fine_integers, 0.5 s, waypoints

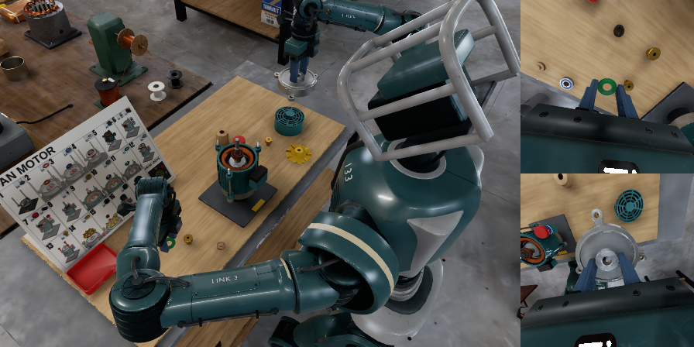R 437 -290 330, 1 0 -100, -1 -100 0, 40. L 468 257 110, 0 0 -100, 31 -95 0, 33. Base. Camera -4 547 979, 36 -54 -76, -81 -58 3
43697,-28965,33011,31402,-199,122,3951,46771,25658,10967,31025,4899,49,3278,0,0,0

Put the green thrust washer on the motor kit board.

43694,-28953,33088,31398,-199,130,0,46889,27550,3086,30882,5727,78,2356,-13,7,0
